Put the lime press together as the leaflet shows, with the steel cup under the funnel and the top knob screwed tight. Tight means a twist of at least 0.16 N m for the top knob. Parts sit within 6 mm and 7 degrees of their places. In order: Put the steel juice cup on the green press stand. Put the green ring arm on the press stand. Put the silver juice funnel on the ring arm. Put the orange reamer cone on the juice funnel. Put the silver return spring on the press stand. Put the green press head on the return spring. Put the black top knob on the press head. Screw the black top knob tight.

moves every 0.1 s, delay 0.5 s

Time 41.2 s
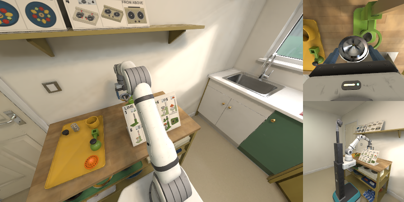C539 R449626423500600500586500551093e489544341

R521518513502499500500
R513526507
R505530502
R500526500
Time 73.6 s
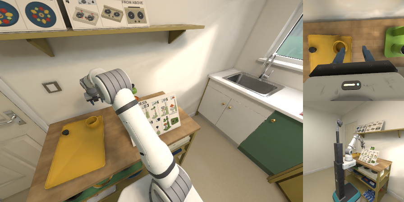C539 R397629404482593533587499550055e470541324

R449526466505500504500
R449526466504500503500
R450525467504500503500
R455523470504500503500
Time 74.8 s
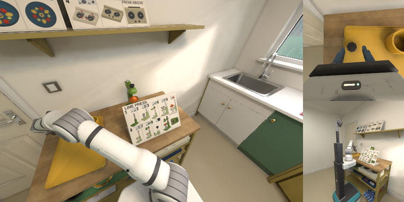C539 R339658366473582550588500548055e435571308

R497516510501482500500
R496527513500484500500
R494531511500491500500
R494528506
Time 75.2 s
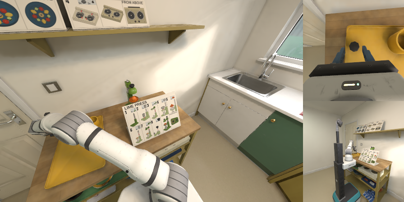C539 R338659365472582550588500548055e434572307

R496519504500499500482
R499510503
hold
hold
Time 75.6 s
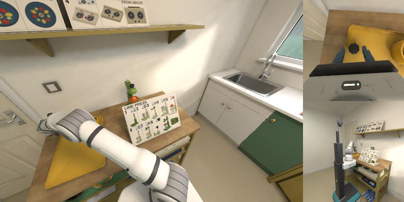C539 R337664369464582545578500562055e435574311

hold
hold
hold
hold
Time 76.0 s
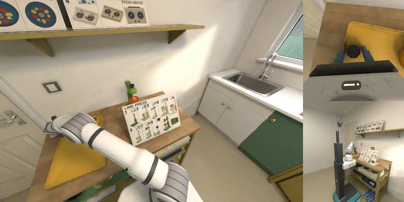C539 R335673371463582544576500565048e433581313

R501484501
R505468503
R517456512500498501500
R531456522500496500500
R542459532500494500500
R547463536500494500500
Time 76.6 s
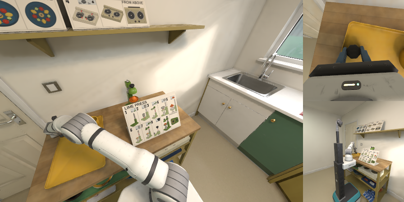C539 R335673371463582544576500565041e433581313

R550466537500494500500
R550466536500494500500
R549466536500493500500
R549466537500493499500
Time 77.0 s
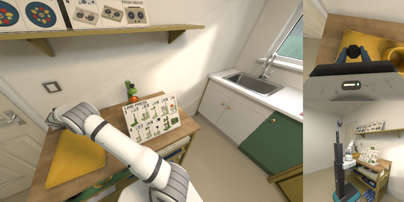C539 R344657377461582543574500568041e439569314

R550466537500493499500
R550466536500493499500
R549466536500494500500
R549466537501494500500
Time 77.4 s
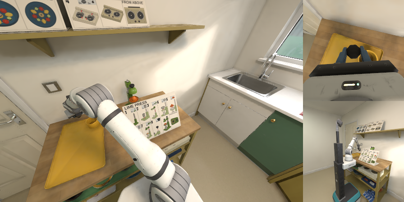C539 R364643392457581539567500574041e454553321

R549466537501493500500
R550466537500493500500
R549466536500493500500
R549466536500493499500
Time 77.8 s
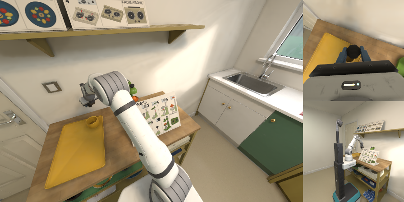C539 R384629406454582534560500580041e469543326

R549466536500493499500
R550467536500494500500
R550469537500494500500
R551471537500494500500
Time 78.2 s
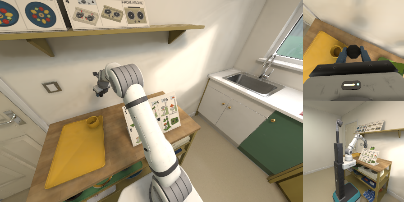C539 R401617419451582530553500585041e481538330

R551479536501495500500
R549487534501496500500
R540497527
R529504519500499500500
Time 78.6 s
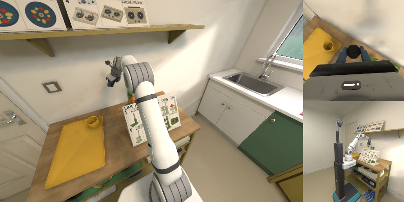C539 R424602436448582525544500590041e491539336

R515506510
hold
R501500500
hold
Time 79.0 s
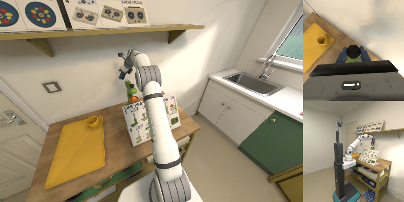C539 R444594450447582522537500593041e499545346

hold
R499501500499501499500
R499503499
R499505499
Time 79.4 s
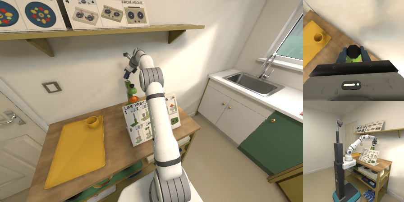C539 R450596454446582521537500593041e503548350

R500505499
R500505500
R499505500
hold
hold
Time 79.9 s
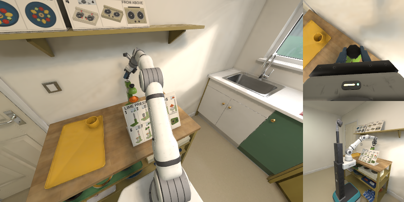C539 R450596454447582521538500593041e502549351

hold
hold
hold
R501503500
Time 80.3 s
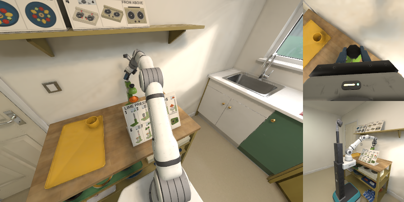C539 R449598454447582521538500593041e502549351

R501505500501503500500
R501504501500514500500
R502501501500526500500
R502501501500536500500
R503501501499541500500
R503501500499540500500
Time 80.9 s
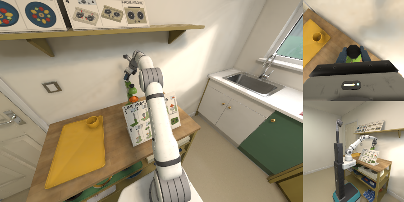C539 R449600454447582521538500592041e502549351

R502501500499537500500
R502501499499536501500
R502501499499536501500
R502502498499538501500
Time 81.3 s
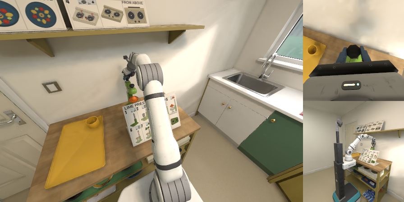C539 R450600455459582540570500571041e501542344

R502502498499542501500
R502502498499548501500
R502502497499552502500
R501502497499547502500
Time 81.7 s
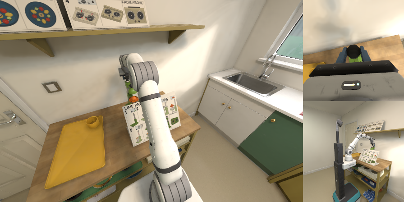C539 R451600455486582556596499526041e496538337

R500502497500536502500
R500502498501520501500
R499502498501508501500
hold
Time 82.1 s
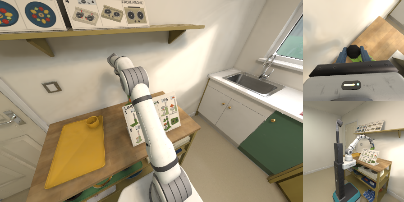C539 R452600455521582554594499466041e486544340

hold
R500500500500500500500
hold
hold
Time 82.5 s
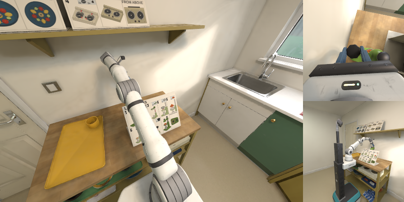C539 R453600454540582541572499431041e476562350

hold
R500500500500500500512
R499501499
R499502499
R499501499500500501500
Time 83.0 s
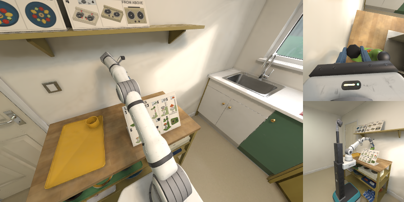C539 R453600454541582541571500430040e476563351

hold
R500499500500491500500
R499499500500478500500
R499497500500463500500
R498497500501452500500
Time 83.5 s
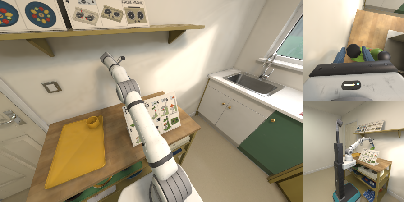C539 R453600454541582541571500430052e476563351

R497499500501450500500
R498499500501453500500
R498499500500458500500
R498499500500463501500
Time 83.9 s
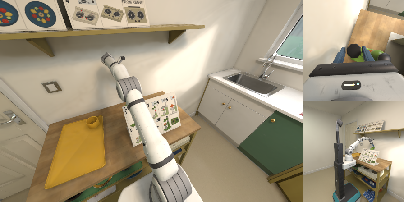C539 R452601454537582544577500436052e479556347

R498499500500465501500
R499499500500465500500
R499500499500463500500
R498501499500459500500
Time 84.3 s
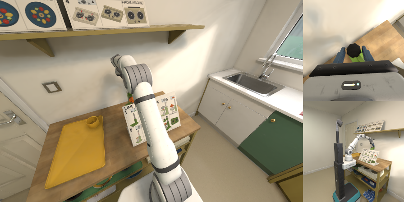C539 R451600454500582557600499501052e491540338

R497500498501453500500
R498500498501448500485
R499500498500452500500
R499500498500461500500
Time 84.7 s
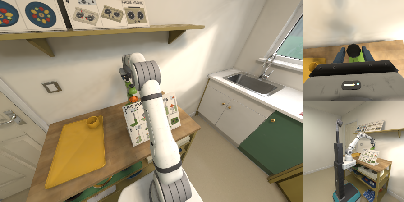C539 R450600454472582550587500550052e498538338

R499500497500476500500
hold
R500501500500508500500
R501501501500523500500
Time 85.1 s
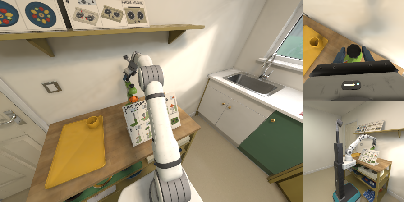C539 R449600454450582528549500587052e502547349

R501501502500538500496
R502501502499548500500
R502501502499550500500
R503501501498546500500
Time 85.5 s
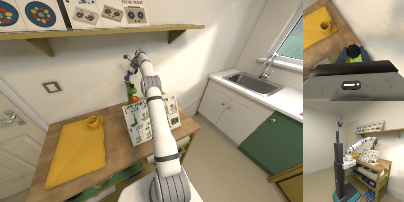C539 R450600453443582503505500600041e502562360

R502501501498541500500
R502501500499537500500
R502501499499535501500
R502501499499535501500
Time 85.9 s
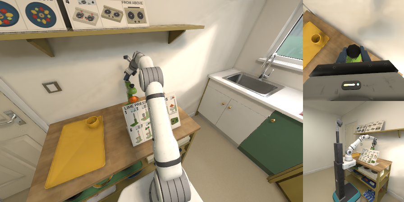C539 R449600454450581529549500587041e502545348

R502502499499538501500
R502502498499541502500
R502502498499547502500
R502502498499551502500
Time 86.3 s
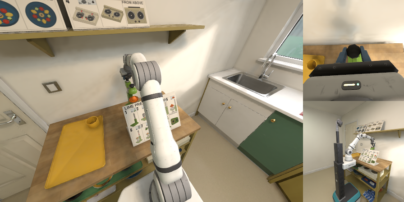C539 R450600455475582552589499545041e497538338

R501502497499547501500
R501502498500538501500
R500502498501523501500
R499502498501510501500
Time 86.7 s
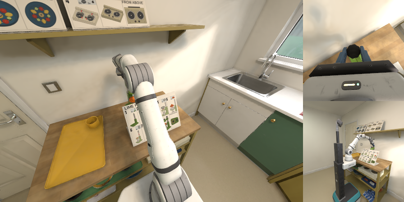C539 R452600455504582558600499494041e490541338

hold
hold
R500500500500500500500
hold
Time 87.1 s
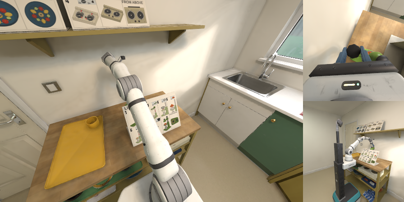C539 R453600454537582543577499436041e478559348

hold
hold
R500500500500500500512
R499500499
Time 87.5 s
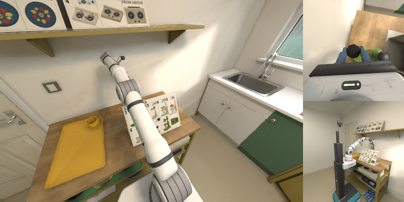C539 R453600454540582541571500430040e476563350

R499502499
R499501499500501501500
hold
R500499501500493500500
R500500501500481500500
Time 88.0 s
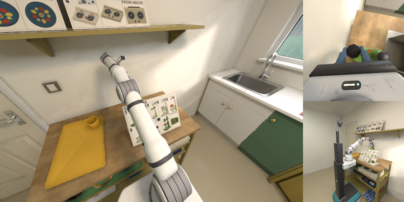C539 R453600454541582541571500430040e476563351

R499498500501466500500
R499498499501454500500
R497499499500449500500
R498499500500452501500
